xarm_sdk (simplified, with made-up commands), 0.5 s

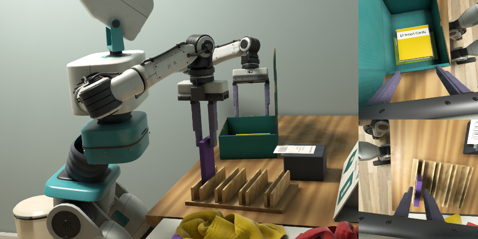R 389 -351 149, 0 -1 -100, 96 -29 0, 30. L 498 226 89, -1 -35 -93, -100 4 0, 100. Base. Camera 558 -1783 552, -16 96 -23, 99 14 -8
right.set_servo_cartesian([389.2, -351.2, 148.8, -180.0, 0.5, 73.4])
right.set_gripper_position(199)
left.set_servo_cartesian([497.6, 225.9, 89.0, -179.9, -20.8, -92.3])
left.set_gripper_position(661)
base.move(0.0, 0.0, 0.0)

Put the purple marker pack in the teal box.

right.set_servo_cartesian([389.6, -351.1, 141.0, -179.9, 0.4, 73.4])
right.set_gripper_position(0)
left.set_servo_cartesian([496.9, 226.1, 79.4, -179.9, -20.0, -92.2])
